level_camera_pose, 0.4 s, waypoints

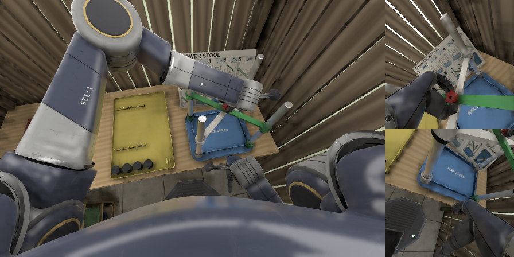R 152 640 91, 3 92 -40, 16 39 91, 96, tips 15 -12 123, 21 106 124, 4 106 125, -13 107 122, -28 104 102. L 140 500 346, 0 100 0, 4 0 -100, 29, tips 16 -25 124, 23 -68 125, 6 -68 125, -10 -40 64, -21 -39 58. Base. Head -6 64. Camera 1566, 0 90 44, 100 0 0
R538660273503592460516539591096t500500500i500500500m500500500r500500500l500500500 L535625337500600500504500400029t500500500i500500500m500500500r500500500l500500500 B500500500 E500500

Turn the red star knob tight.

L535625337499600500435499424014t499487497i499507498m500506498r500500496l500500497 E501499
